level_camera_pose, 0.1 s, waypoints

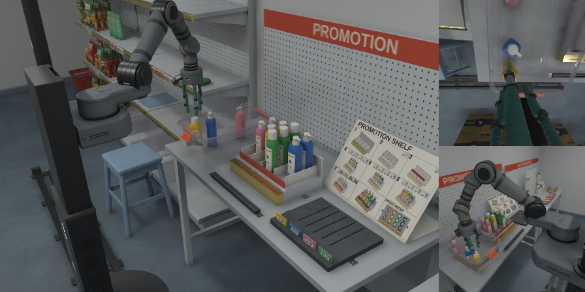R -153 748 1848, 0 100 0, 97 0 -24, 52. Base. Camera 944, -2 45 89, 100 5 0
R462687712500600500597500476052 B500500500

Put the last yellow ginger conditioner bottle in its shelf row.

R462688712500600500597500476052 B500499500
